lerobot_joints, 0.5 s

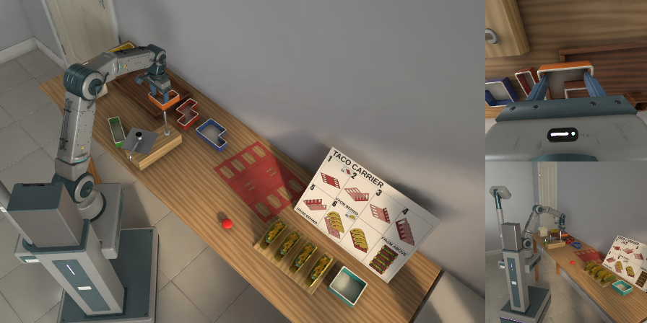R joints 28 24 -8 90 4 67 11, 496 -291 106, 0 1 -100, 74 67 0, 71. Torso joints 405. Base. Camera -750 -451 1300, 59 -11 -80, -9 -99 7
{"j1.pos": 28.2, "j2.pos": 24.4, "j3.pos": -7.7, "j4.pos": 89.7, "j5.pos": 3.9, "j6.pos": 66.6, "j7.pos": 11.3, "grip.pos": 64, "t1.pos": 405.0, "forward.pos": 0.0, "left.pos": 0.0, "turn_left.pos": 0.0}

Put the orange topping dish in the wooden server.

{"j1.pos": 28.2, "j2.pos": 24.3, "j3.pos": -7.7, "j4.pos": 89.6, "j5.pos": 3.9, "j6.pos": 66.6, "j7.pos": 11.2, "grip.pos": 69, "t1.pos": 405.1, "forward.pos": 32.1, "left.pos": 3.5, "turn_left.pos": 12.8}
